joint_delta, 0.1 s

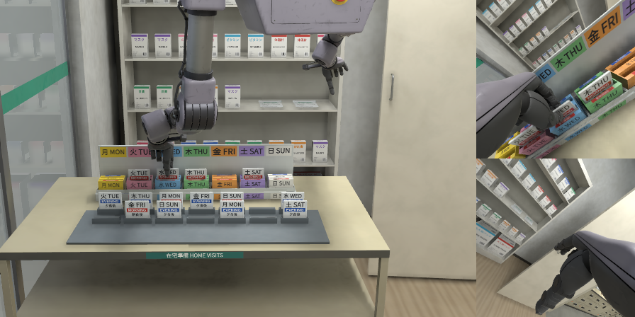R joints 65 13 7 124 25 -123, 768 -443 308, 25 -39 -89, 82 -40 41, 96, tips 15 -12 123, 26 105 124, 5 106 125, -16 106 122, -40 102 103. L joints 2 2 78 20 -41 -25, 489 251 99, 8 -4 -100, -96 26 -8, 1, tips 15 -37 124, 21 -53 126, 5 -53 125, -12 -43 56, -28 -40 51. Torso joints 805. Base. Camera -1300 515 700, 92 -26 -30, -27 -96 0

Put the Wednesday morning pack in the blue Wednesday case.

L500500499500500500501t500500500i500499500m500499500r500502500l500502500 B500500500
